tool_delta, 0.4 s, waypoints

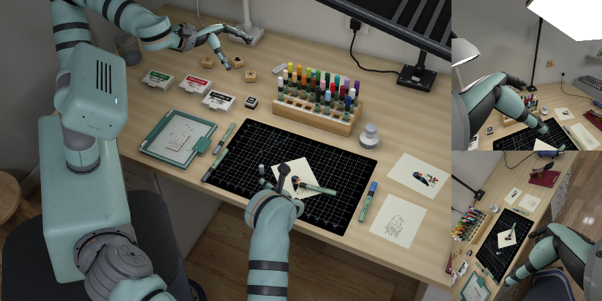R 30 893 645, -31 44 84, 73 68 -8, 61, tips 13 -11 103, 13 89 104, 5 37 62. L -44 772 973, 71 60 -36, -52 11 -85, 81, tips 13 10 103, 18 -89 104, 3 -89 105. Camera 1195, -7 75 65, 100 10 0

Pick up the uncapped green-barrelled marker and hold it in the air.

R540455558561525558499t500500500i501500500m500500501 L500500500500500500500
